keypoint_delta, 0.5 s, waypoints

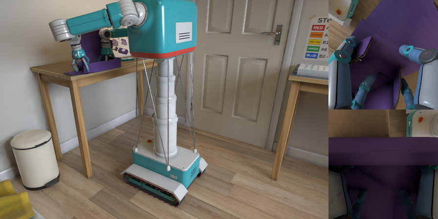R -405 316 1606, -1 100 1, 10 1 -99, 89, tips 0 -51 123, 52 0 123, 0 52 123, -51 0 123. L -532 299 1445, 7 97 23, -65 22 -73, 58, tips 0 42 123, 59 0 127, 0 -29 121, -48 0 124. Base. Camera 1133, 0 38 92, 100 0 0

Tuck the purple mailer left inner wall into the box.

R500513498503497510502502501i496500501m500503501r491500499 L517503523487504486513495515t500500501i491500493m500476503r496500499 B500500500
